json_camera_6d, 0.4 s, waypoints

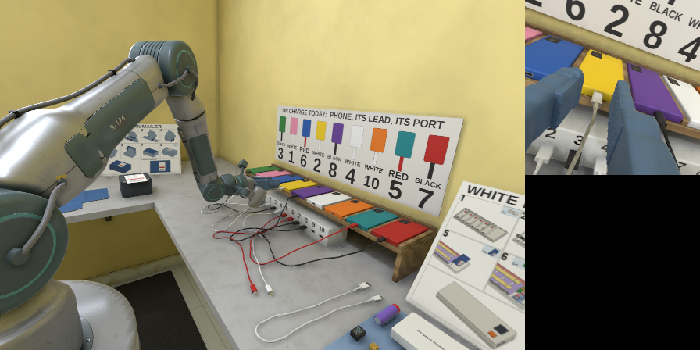R 47 31 942, 84 -2 55, 54 21 -82, 28. Base. Camera 426, 4 -96 -28
{"arm": {"position": [0.047, 0.031, 0.942], "rotation": [0.100, -0.977, -0.187, 0.537, 0.211, -0.817], "gripper": 0.028}, "base": [0.000, 0.000, 0.000]}

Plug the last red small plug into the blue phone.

{"arm": {"position": [0.023, 0.074, 0.854], "rotation": [0.188, -0.962, -0.199, 0.117, 0.223, -0.968], "gripper": 0.040}, "base": [0.000, 0.000, 0.000]}
